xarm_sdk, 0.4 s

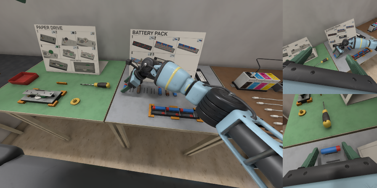R 612 160 30, -1 71 -70, 100 1 0, 76. L 396 241 452, 83 -27 -50, -48 -79 -38, 110. Base. Camera 210 9 431, 65 8 -75, 12 -99 0
right.set_servo_cartesian([611.8, 160.5, 29.6, -179.8, -45.3, 90.2])
right.set_gripper_position(590)
left.set_servo_cartesian([396.2, 240.9, 452.2, -142.5, -51.3, -62.4])
left.set_gripper_position(850)
base.move(0.0, 0.0, 0.0)

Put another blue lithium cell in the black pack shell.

right.set_servo_cartesian([610.1, 158.0, 35.2, -179.6, -45.0, 89.6])
right.set_gripper_position(466)
left.set_servo_cartesian([396.2, 240.9, 452.1, -142.5, -51.3, -62.4])
base.move(0.1, -0.1, 0.0)
